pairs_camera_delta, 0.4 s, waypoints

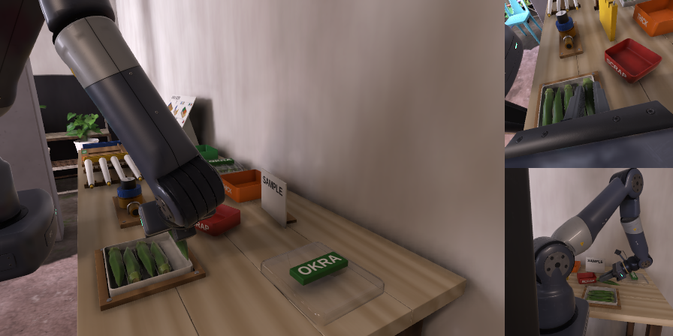R -153 102 577, -34 32 88, 88 -23 42, 18. Base. Camera 329, -2 -96 -27

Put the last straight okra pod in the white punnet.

position x=-6 y=+6 z=-3 rotation rx=-0.3 ry=-0.2 rz=+0.0 grip=-2 | base forward=+0 left=+0 turn_left=+0.0
